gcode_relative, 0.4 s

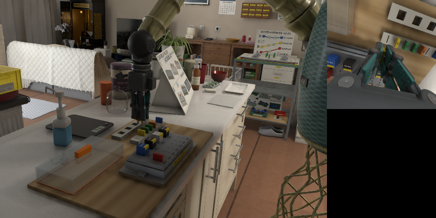R 726 52 128, 0 0 -100, -33 -95 0, 8. Base. Camera 567 990 472, 8 -94 -32, -99 -10 4

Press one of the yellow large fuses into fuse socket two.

G91 G1 X-47.5 Y76.9 Z8.4 A0.0 B0.0 C0.0 S0.3
